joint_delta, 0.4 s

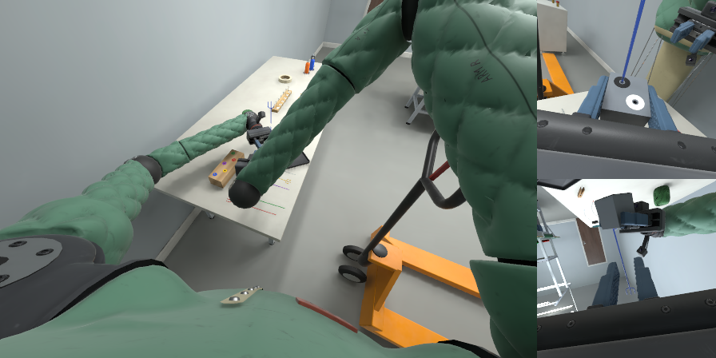R joints 111 -8 -130 127 -151 104 -37, 591 158 219, 97 6 -24, -7 100 -5, 22. L joints 51 37 -59 81 144 -105 93, 699 150 147, -78 -62 -8, -63 77 9, 48. Torso joints 718. Camera 137 24 670, 61 14 -78, 22 -97 0

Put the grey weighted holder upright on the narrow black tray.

R503496503502508504502500 L529428479411391498415488
